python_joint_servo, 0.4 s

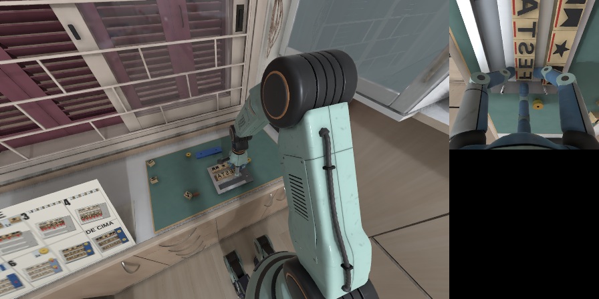R joints 6 24 114 2 32 21, 415 -48 44, 0 0 -100, 88 -48 0, 29, tips 0 -25 146, 20 13 146, -16 9 145. Torso joints 188. Base. Camera 49 179 685, 60 -26 -75, -40 -92 0
arm.servo_j([0.106, 0.419, 1.988, 0.034, 0.554, 0.368])
arm.gripper.move(0.029)
arm.move_thumb(0.000, -0.025, 0.146)
arm.move_index(0.020, 0.013, 0.146)
arm.move_middle(-0.016, 0.009, 0.145)
torso.move(0.188)
base.move(0.000, 0.000, 0.000)

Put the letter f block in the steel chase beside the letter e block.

arm.servo_j([0.108, 0.384, 1.991, 0.034, 0.585, 0.368])
arm.gripper.move(0.039)
arm.move_thumb(0.000, -0.030, 0.147)
arm.move_index(0.024, 0.016, 0.146)
arm.move_middle(-0.021, 0.012, 0.145)
